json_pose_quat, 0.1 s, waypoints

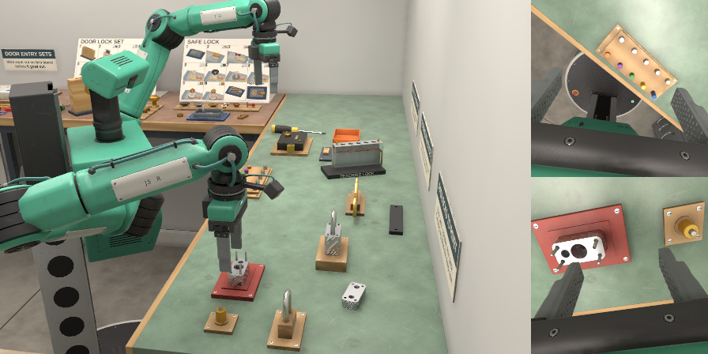R 201 -593 97, 0 0 -100, -52 -85 0, 76. L 501 -6 272, 0 0 -100, 0 -100 0, 110. Base. Camera -50 -1465 615, 32 87 -37, 93 -36 -2
{"right": {"position": [0.201, -0.593, 0.097], "rotation": [0.002, 0.962, -0.272, 0.000], "gripper": 0.076}, "left": {"position": [0.501, -0.006, 0.272], "rotation": [0.001, -1.000, 0.000, 0.001], "gripper": 0.110}, "base": [0.000, 0.000, 0.000]}

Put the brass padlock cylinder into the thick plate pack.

{"right": {"position": [0.179, -0.636, 0.092], "rotation": [0.007, 0.963, -0.271, 0.003], "gripper": 0.036}, "left": {"position": [0.501, -0.007, 0.272]}}
